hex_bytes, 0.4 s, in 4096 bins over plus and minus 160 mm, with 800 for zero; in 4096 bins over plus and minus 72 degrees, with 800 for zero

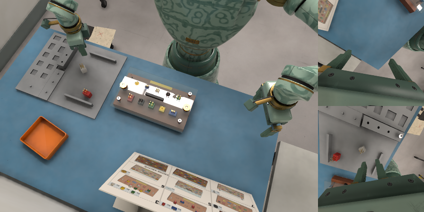R -293 743 547, -1 100 0, -21 0 98, 26. L 307 684 255, 0 100 0, -3 0 100, 110. Base. Camera 1671, -1 92 39, 100 1 0

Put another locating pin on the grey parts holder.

61A3B68017FB7FA6C6C30800800800800800800000800800800
